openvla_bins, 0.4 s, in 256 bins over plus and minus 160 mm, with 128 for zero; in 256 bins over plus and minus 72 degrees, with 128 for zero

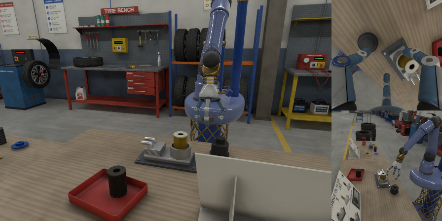R 176 42 869, -5 100 3, -98 -4 -20, 82, tips 0 -49 147, 43 25 146, -43 25 147. Camera 475, -1 -95 -30

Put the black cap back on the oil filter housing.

166 152 145 132 82 122 149 128 128 128 128 128 128 128 128 128
